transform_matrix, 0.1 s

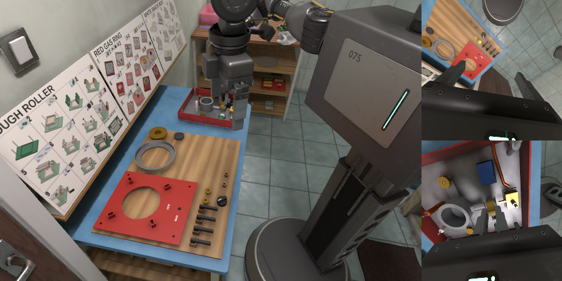R 218 -620 79, -1 0 -100, -82 57 1, 17. L 455 -48 487, 0 0 -100, 0 100 0, 110. Base. Camera 621 331 779, -24 -69 -69, -94 33 0
right matrix: -0.574 -0.819 -0.007 0.218 -0.819 0.574 0.004 -0.620 0.001 0.008 -1.000 0.079; gripper: 0.017
left matrix: -1.000 0.000 -0.001 0.455 0.000 1.000 0.001 -0.048 0.001 0.001 -1.000 0.487; gripper: 0.110
base: 0.000 0.000 0.000

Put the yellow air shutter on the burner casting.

right matrix: -0.574 -0.819 -0.006 0.217 -0.819 0.574 0.003 -0.620 0.001 0.007 -1.000 0.075; gripper: 0.000
